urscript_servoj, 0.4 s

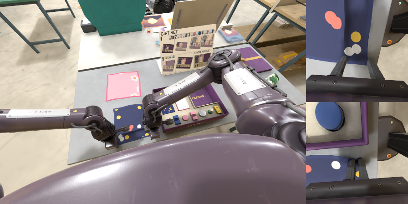R joints 75 22 -117 111 -63 -24 87, 297 -60 14, 0 0 -100, -100 1 0, 7. L joints 81 39 -125 118 -56 -25 74, 300 153 16, 0 1 -100, -100 0 0, 53. Torso joints 818. Base. Head -14 60. Camera 119 -15 692, 48 -12 -87, -24 -97 0
servoj([1.3094, 0.3803, -2.0464, 1.9314, -1.1011, -0.4238, 1.5132]) # right
rq_move(238) # right
servoj([1.4083, 0.6735, -2.1825, 2.0615, -0.9767, -0.4370, 1.2946]) # left
rq_move(131) # left
set_torso([0.818])
set_base([0.000, 0.000, 0.0000])
set_head([-0.2460, 1.0479])

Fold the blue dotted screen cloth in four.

servoj([1.3065, 0.3800, -2.0495, 1.9254, -1.0962, -0.4259, 1.5078]) # right
rq_move(241) # right
servoj([1.4011, 0.6708, -2.1843, 2.0526, -0.9690, -0.4397, 1.2876]) # left
set_base([0.000, 0.000, 0.0001])
